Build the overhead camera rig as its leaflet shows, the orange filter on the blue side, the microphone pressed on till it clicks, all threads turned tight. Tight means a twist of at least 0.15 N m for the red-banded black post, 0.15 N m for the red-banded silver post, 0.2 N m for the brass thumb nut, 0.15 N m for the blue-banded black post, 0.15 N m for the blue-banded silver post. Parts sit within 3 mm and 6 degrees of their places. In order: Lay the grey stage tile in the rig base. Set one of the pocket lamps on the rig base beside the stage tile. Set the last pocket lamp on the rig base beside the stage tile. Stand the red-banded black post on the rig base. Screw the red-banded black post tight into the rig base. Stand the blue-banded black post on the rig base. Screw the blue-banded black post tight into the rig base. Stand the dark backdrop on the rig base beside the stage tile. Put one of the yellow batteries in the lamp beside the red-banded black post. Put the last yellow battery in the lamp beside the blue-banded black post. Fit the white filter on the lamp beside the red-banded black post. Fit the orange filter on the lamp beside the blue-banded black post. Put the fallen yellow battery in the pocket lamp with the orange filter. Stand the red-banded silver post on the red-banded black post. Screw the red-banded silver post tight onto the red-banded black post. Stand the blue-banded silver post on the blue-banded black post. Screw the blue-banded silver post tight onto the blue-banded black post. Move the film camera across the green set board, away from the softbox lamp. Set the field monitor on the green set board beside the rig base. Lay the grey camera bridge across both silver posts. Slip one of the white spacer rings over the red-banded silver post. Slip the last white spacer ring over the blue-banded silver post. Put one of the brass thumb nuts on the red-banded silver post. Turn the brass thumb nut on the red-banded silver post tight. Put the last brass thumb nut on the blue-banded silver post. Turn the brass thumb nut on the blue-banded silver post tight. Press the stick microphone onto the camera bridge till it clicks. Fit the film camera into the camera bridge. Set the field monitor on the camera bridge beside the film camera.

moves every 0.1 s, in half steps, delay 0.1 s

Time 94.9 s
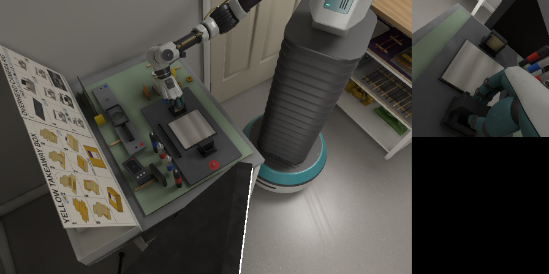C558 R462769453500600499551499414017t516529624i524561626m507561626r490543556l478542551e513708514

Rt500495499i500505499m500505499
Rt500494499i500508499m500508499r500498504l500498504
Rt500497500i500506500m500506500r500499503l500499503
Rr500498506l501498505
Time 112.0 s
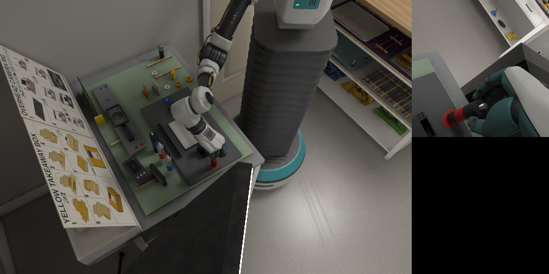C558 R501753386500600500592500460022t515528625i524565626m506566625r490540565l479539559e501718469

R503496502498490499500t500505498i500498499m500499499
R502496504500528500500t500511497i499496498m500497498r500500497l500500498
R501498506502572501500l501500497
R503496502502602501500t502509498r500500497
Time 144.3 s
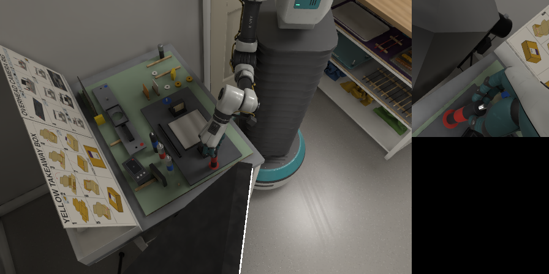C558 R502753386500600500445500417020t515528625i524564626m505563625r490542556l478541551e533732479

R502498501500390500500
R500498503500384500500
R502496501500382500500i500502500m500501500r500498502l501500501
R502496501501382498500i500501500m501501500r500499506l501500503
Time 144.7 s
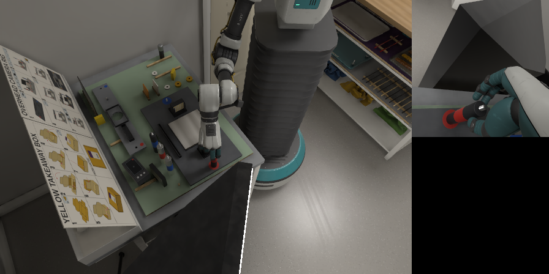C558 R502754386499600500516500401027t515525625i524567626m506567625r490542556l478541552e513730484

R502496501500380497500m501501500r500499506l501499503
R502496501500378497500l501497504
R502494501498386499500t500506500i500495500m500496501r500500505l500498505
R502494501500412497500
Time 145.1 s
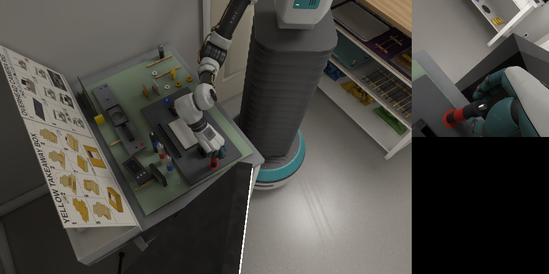C558 R501754386500600500584500445027t515525625i524568626m506567625r490540563l479539556e501720474

R502496504501448498500t500502500i500498500m500498500
R502496504500490500500t501504499i500499500m500500499r499500500
R502498504500528500500t501509497i499497498m500498498r500500497l501501498
R500498503500572500500t501513496i499495498m500496498
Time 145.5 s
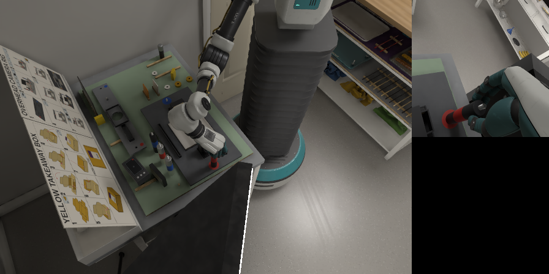C558 R501753386500600500595500470021t515529625i524564626m506564625r490540566l478539559e502715464

R503498502502602501500r500500497l501501497
R503496502500618500500i499494499m500495499r500500497
R504496501500622500500r500500497l500500498
R504496501500620500500t502511497r500500497l500500498
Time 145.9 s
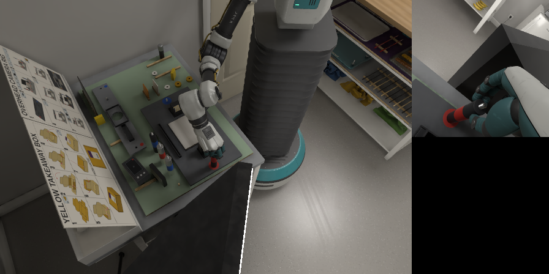C558 R501754386500600500554500416018t514531624i524564625m507564625r490540562l479540556e501723478

R503498500499616502500r500500497l500501498
R503498500499616502500
R503496500502616501500t503512497r500501497l500501498
R503496500502604501500
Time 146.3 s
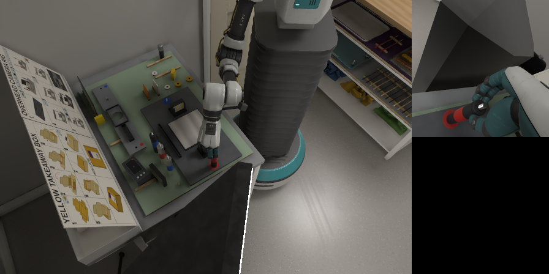C558 R501754386501600499477499403018t514530624i524564625m507563625r490540559l479541553e518732484

R503496500502584501500t502509498i499495499m499497499
R501496498500528503500t501504499i500498499m500499499r500500501
R501496498500466503500t501499500i500501500m500501500l500500501
R500498500502418501500t501498500i500504500m501503500r500499501
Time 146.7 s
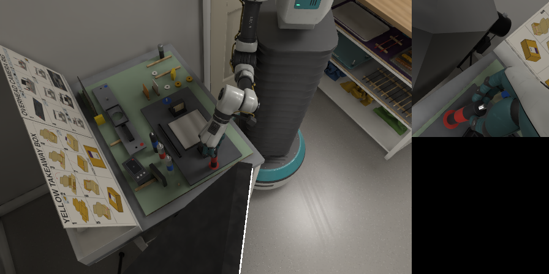C558 R501753386500600499441500419020t513529624i524563625m506563625r490541558l478541552e532733479

R500498503502394501500t501498499i500504500m500504500
R502496501502384501500t500499500i500503500
R503496502500382500500t500499500m500501500
R504496501501382498500m500501500r500500502l501498503
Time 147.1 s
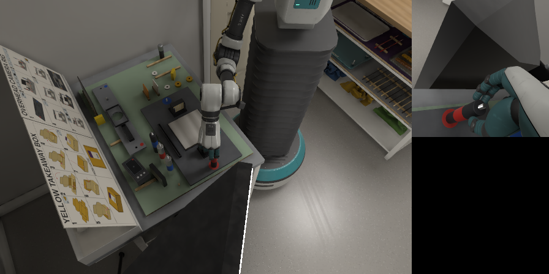C558 R501753386499600500508500400026t514526624i524567625m506567625r490540558l478541553e515731484

R503496502500380497500i500501500r500501505
R503496500500378497500t501499500l500500502
R500496500498378499500t501502500i500498500m500499500r500500505l500500504
R503494500498398499500t501504500i500496500m500496500
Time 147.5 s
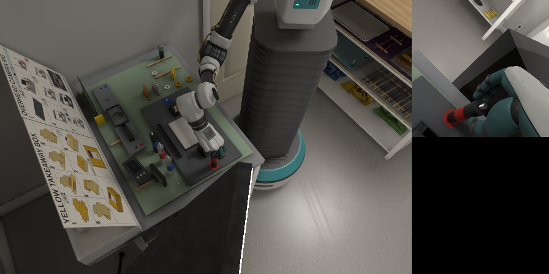C558 R501754386499600500578501438027t515526624i524568625m506568625r491541563l479540556e501721476

R504492501500430497500t500504500i500496500
R505494504501474498500t500503500i500496500m500496500
R502496504500512500500t500503499i500499500m499500500
R500498503500556500500t501509498i499498499m500499499r499500498l500500498
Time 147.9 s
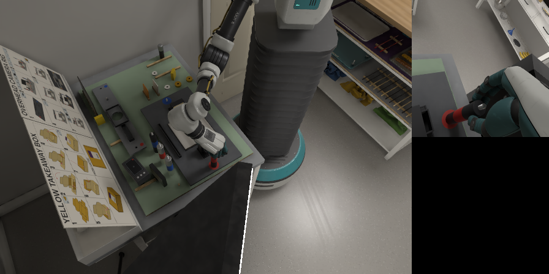C558 R501754386500600500596500472021t515528624i524564625m506564625r491540566l479539559e502715463

R500498503502592501500t501512496i499496498m500497498r500500497
R503496502500614500500t502509498m500497499r500500497l501500497
R504496501500622500500t504509498i499494499r500500497
R504496501498620499500t506508498m500496499r500500497l501501498
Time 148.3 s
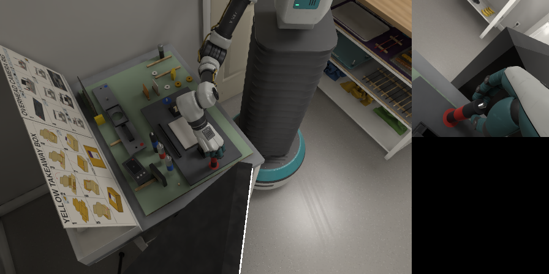C558 R501754386500600500561500421018t512531623i524565625m506564624r490540563l479539556e500722477

R504496501499618502500t506510498i499493499m500495499r500500497l500500498
R504496501499618502500t507511498i499493498r500500497l500500498
R506498499502618501500
R506498499502610501500t509511497r500501498l500501498
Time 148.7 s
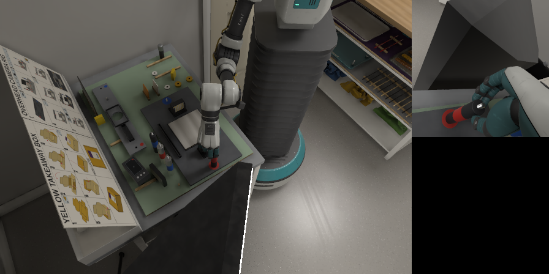C558 R501753386501600500484500401016t510531624i524564625m506561624r490540559l479540554e515731484

R507498500502596501500t510510497i499495498m500499499
R507496498500552503500t506505499i499497499
R507496498500490503500t501499500i500499500m500501500r500499501l500499501
R505498496502434501500t501497500i500502500m500503500
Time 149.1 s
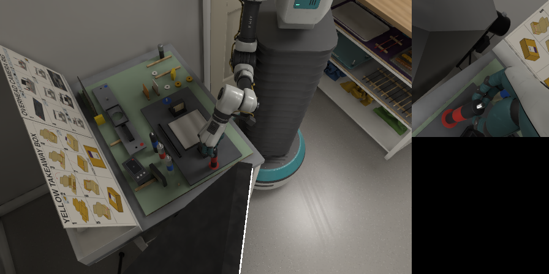C558 R501753387500600500438500421016t509531623i524564625m506561624r491541558l479541552e532732479

R504498498501402498500t501496500i500504500m500505500
R503498500500388500500i500504500
R502496501500384500500i500502500
R503496502500382500500
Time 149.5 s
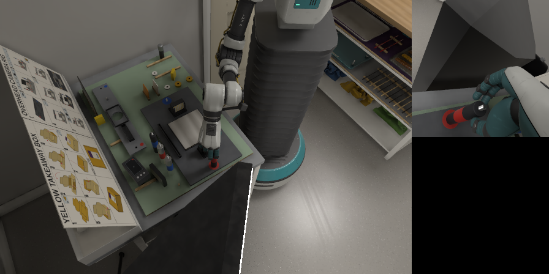C558 R501754386500600500489500401024t510527624i524568625m506565624r491540559l478540553e518731483

R502496501501380498500t501499501m500501501r500500502l500500502
R502496501500378497500t503499501l500500504
R500494500498378499500t504499500m500502501r499501504
R502494501498390499500t504505500i500496500m500496501r499501506l501500504
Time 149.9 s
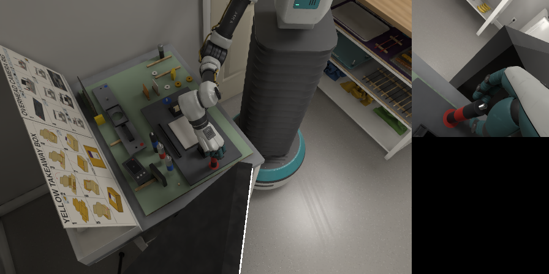C558 R501754386500600500573500432027t512526624i524568625m506567625r491540561l478539556e501722477

R504494501500416497500t502505500
R504496501501450498500i500496500
R503496502500478500500i499499500m500499499
Rt500508497i499498499m500498498r500500498l500500498
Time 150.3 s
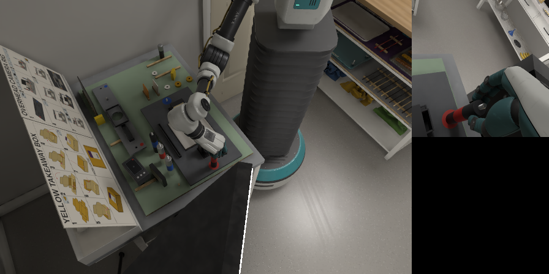C558 R501754386500600500597500476020t515528625i524564625m506563626r490540566l479539559e502714463

Rt501513496i499496499m500496498r500500497
Rr500500497l501500497
Rt501513496i499494498m500494498r500500497
Rt502522492i499489496m499489496r500500497l501500498
Rt503531488i498485495m499486494r500500497l500500498
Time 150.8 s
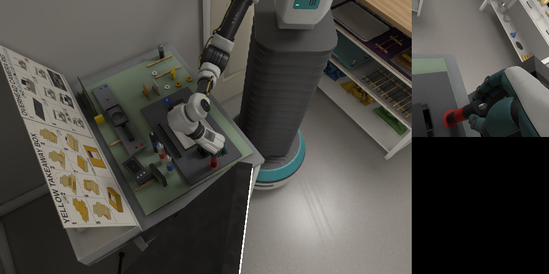C558 R501754386500600500597500477018t515530624i523564625m506563625r490540562l479540556e502714462

R503494502500512500500t503531487r500500497l500500498
R504494501500528500500t503532487i498485495m500486494r500501497l500500498
R504494501500538500500l500501498
R504494501500540500500r500501498l500501498
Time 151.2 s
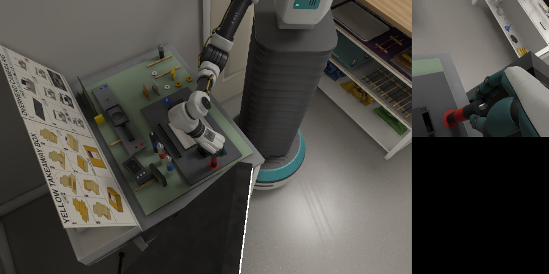C558 R501754386500600500594500466016t513531624i524562625m506562625r490541559l479540553e502715465

R503494500500540500500t507532486i497487495r500501498
R503494500500540500500
R503494500499542502500t510532486r500501499l500501499
R501494498499542502500
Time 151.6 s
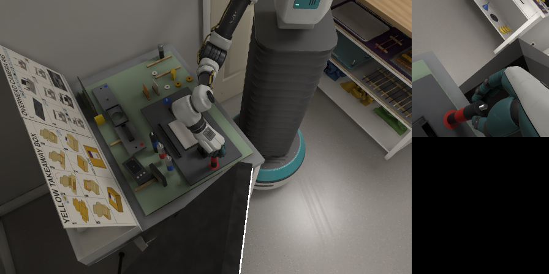C558 R502754386500600501581500442016t509531624i524561624m507563625r490542557l478541552e500719472

R501494498499532502500
R501494498500524500500t513532486m499484492r499501499
R501494498500516500500
R501494498499516502500t515532486
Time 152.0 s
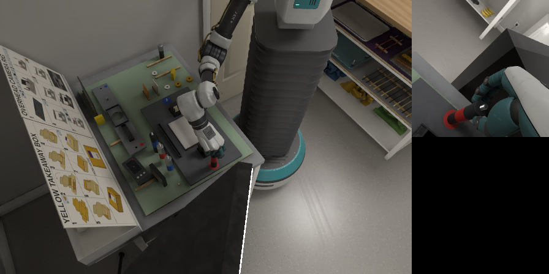C558 R502754387501600501568500426015t508532623i524561624m507563625r490542556l478542551e500722477

R501494498499514502500
R501494498499514502500t516532486m498483492
R500494497500514500500
R500494497499516502500t517532485
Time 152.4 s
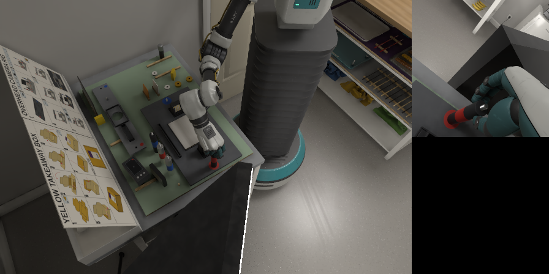C558 R502754387500600500561500421015t508532623i524561624m506563625r489543556l478542551e501723479

R501494498499516502500
R501494498499516502500
R501494498500514500500t517532486i497487495m500484493
R501494498500514500500
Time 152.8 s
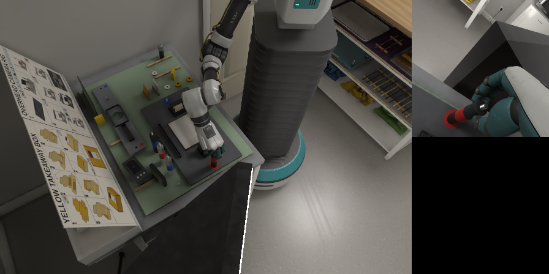C558 R502754387500600500553500415015t509532623i524561624m505563625r489543556l478542551e502724481

R502496501500496500500t518532485
hold
hold
Rt518532485i497485495
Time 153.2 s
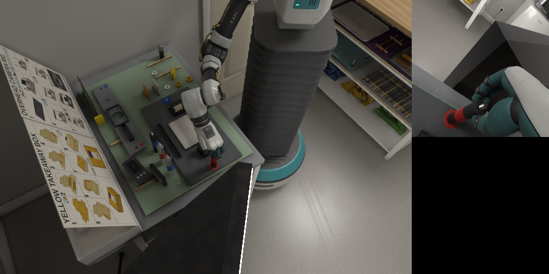C558 R501754386501600500555500416015t510532623i524562625m505562625r489543556l478542551e501724481

hold
Rt512520493i498491497m500491496
Rt502504499i499498499m500498499
Rt500498500i500502500m500502500
Rt500497500i500504500m500504500
R503498502t501492500i500508500m500508500r500499501l500499501
Rt503491500i500508500m501508500r500499502
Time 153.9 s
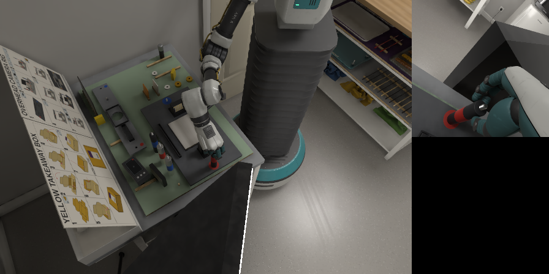C558 R502753386501600500554500416022t510528624i524565625m505566625r489543556l478542551e502724481

Rt504494500i500504500m501504500r500500505l501498505
Rt503499500r500499504l501499504
Rr500499507
Rt501501501l501499503
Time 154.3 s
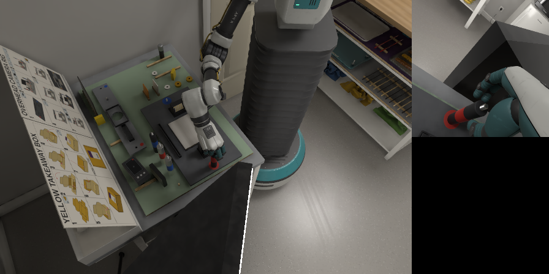C558 R502754386501600500554500416035t514522624i524571625m506572625r490541561l478540555e502724481

Rr500499504
Rr500500502l501499502
Rl500500502
R502494501
R502476501
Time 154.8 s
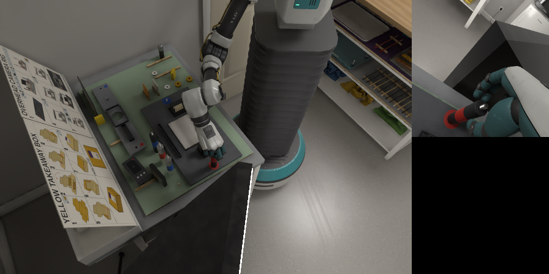C558 R502754387501600500554500416034t515522625i524571625m506572625r490540566l479539559e502724481

R502454501t500496500i499504501m500504501
R489434504499506502500
R474426511500514500500m500503500
R449442519500524500500
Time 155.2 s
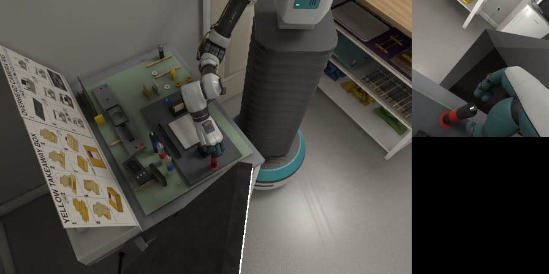C558 R500745387500600500552500414041t515519625i523575626m506575626r490540566l478539559e499722480

R427468525500532500500
R413486530500538500500
R413490530500540500500
R413490530500540500500
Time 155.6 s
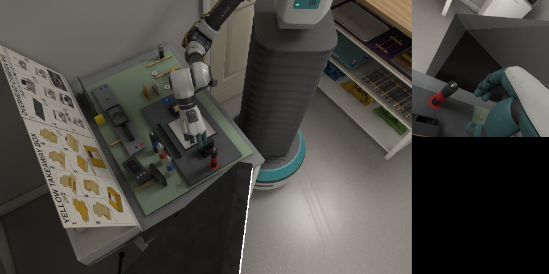C558 R485739392500600500531500405042t514519625i523575626m506575625r490540566l478539559e485715488

R414490528502540501500
R411488529502540501500
R411490529500540503500
R411490529499540502500
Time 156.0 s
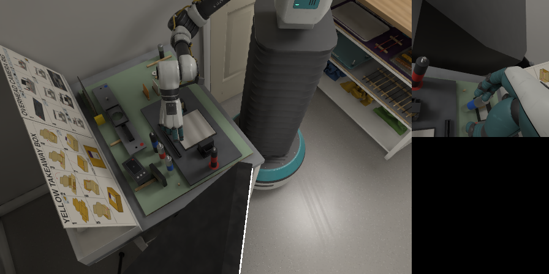C558 R467737397500600500504500400042t514519625i523575626m506575625r490540566l478539559e473704499

R411490529500540500500
R414494528500540500500
R418502526502538501500
R439520519502528501500
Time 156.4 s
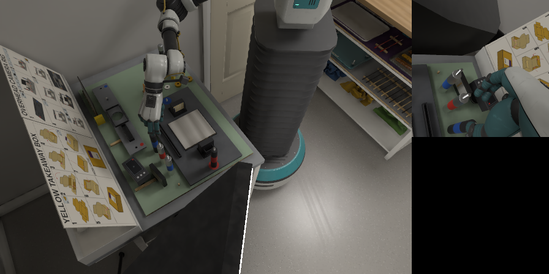C558 R449736403500600500477500403042t514518625i523575626m506575625r490540566l478539559e463688507

R464536511499516502500
R489536504499508502500
hold
hold
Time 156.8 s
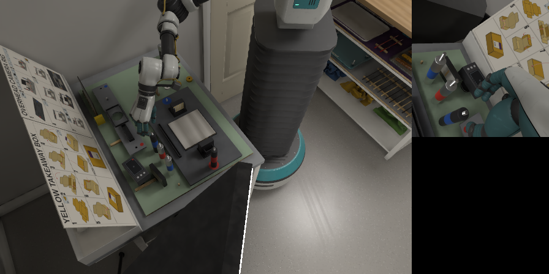C558 R442743405500600500466500406042t514518625i523575626m506575625r490540566l478539559e464690508

hold
R502496501
R502504501
R503518500500498500500
R503536500
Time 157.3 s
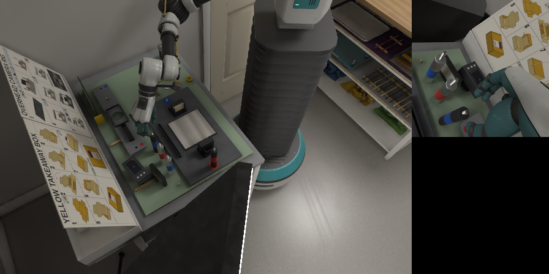C558 R442743405499600500466500406042t514518625i523575626m506575625r490540566l478539559e464691508

R501548498
R501554498500498500500
R504546498
R503534500
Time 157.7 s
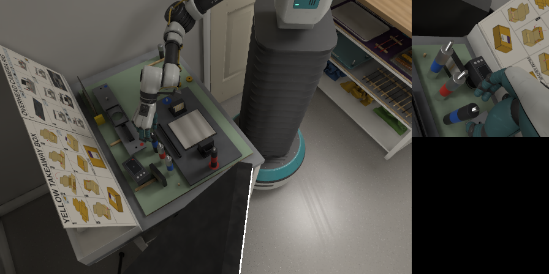C558 R442754405500600500467500405042t514518625i523575626m506575625r490540566l478539559e469700506

hold
R502502501
hold
Rt501507500i500493500m500495500
hold
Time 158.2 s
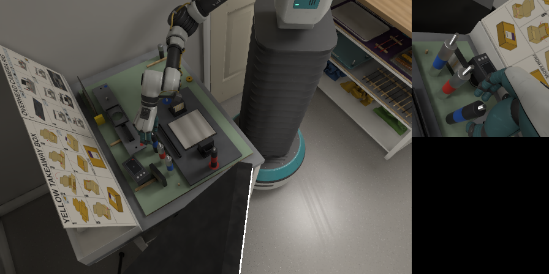C558 R442757405500600500468500405042t514518625i523575626m506575625r490540566l478539559e472704505

Rt500506500i500493499m500495500
Rt500505500i500493500m500495500
Rt500505500m500495500
Rt500505500i500495500m500495500
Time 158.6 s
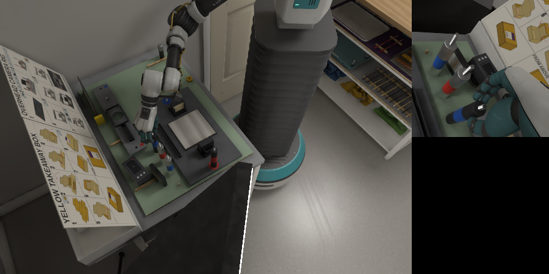C558 R442757405500600500468500405026t515526625i523566626m506569625r490540566l478539559e472704505

Rt500500499i500498499m500495500
Rm500495500
Rm500495500
Rm500495500
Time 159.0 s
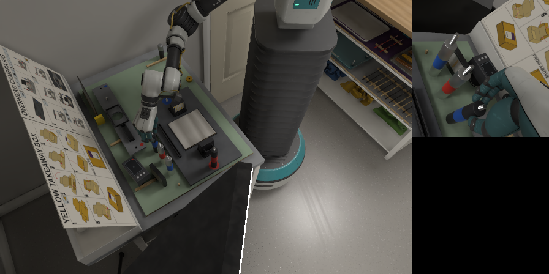C558 R442757405500600500468500405021t515527624i524563625m506563625r490540566l478539559e472704505

Rt501509498i500497499m500498498r500500499
Rt501518496i499493498m500495497r500500497l501501498
Rt502525492i498489496m499491495
Rt501521494i498490497r500500497l501501497
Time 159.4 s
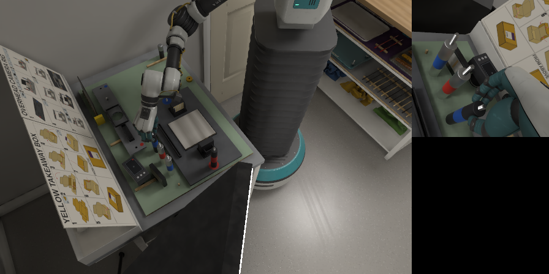C558 R442757405500600500468500405018t515529624i524562625m506561625r490541565l479539559e472704505

Rt501516495i499491497m500492496r500500497
Rl500500498
Rm500492497r500500497l500500498
hold
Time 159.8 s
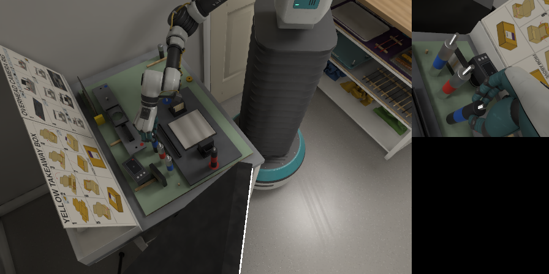C558 R442757405500600500468500405017t515529624i524562625m506561625r490541561l479540556e472704505

Rr500501497l500501498
hold
R503478500r500501497l500501498
R504456501
R524440495
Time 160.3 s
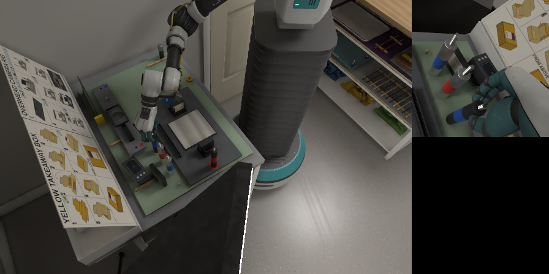C558 R442756405500600500467500405017t515529624i524562625m506561625r490541558l478541553e472703505

R552436491500498500500t501518494i498490497r500501499l500501499
R578440483t502521493i498489496m500490495
R591448481500496500500t502523492i498488496m500489495r500501499
R598454478t502524491i498487495
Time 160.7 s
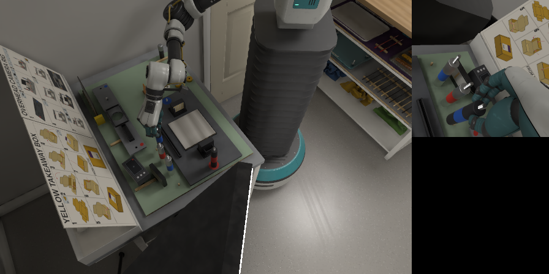C558 R450745403499600500468500405017t515530624i524562625m506561625r490542556l478542551e469699506

R598454478
R597456477500498500500
R593458479500496500500
R580464482
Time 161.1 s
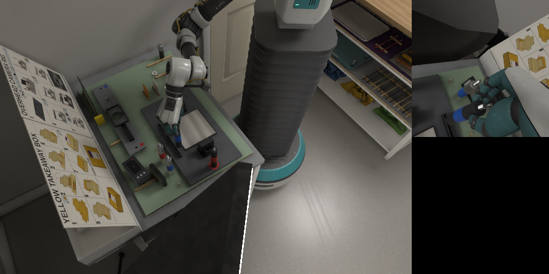C558 R469736399499600500470499405017t515530624i524562625m507561625r490543556l478542551e478710500

R564468485
R539480491503498500500
hold
hold
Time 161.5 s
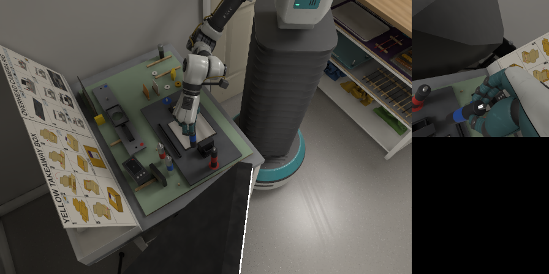C558 R482730396499600500471500404017t515530624i524562625m507561625r490543556l478542551e490720490

hold
hold
R504496501 B500500498
B500501491
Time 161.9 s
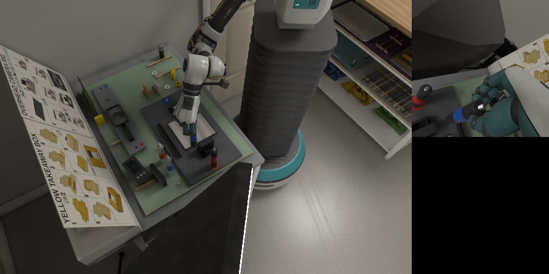C558 R482730396500600501472501404017t515530624i524562625m507561625r490543556l478542551e490720489

B500503479
B500505465
B500506453
B500507442
